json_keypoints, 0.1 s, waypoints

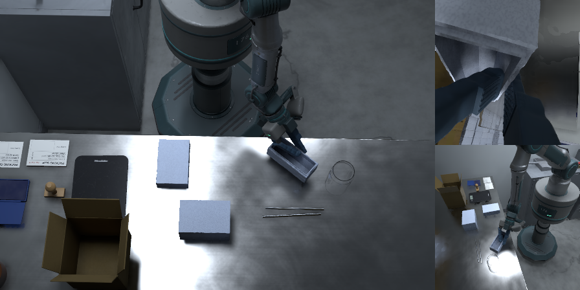R 565 -157 79, 68 7 -73, -9 100 1, 7. Camera 908 -843 1758, -29 28 -92, 69 72 0
{"arm": {"points": [483.3, -165.4, 166.4, 566.2, -170.3, 78.8, 563.8, -143.9, 78.9]}}

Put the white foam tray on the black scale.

{"arm": {"points": [463.1, -187.0, 176.8, 545.5, -192.0, 88.7, 542.9, -165.1, 88.9]}}
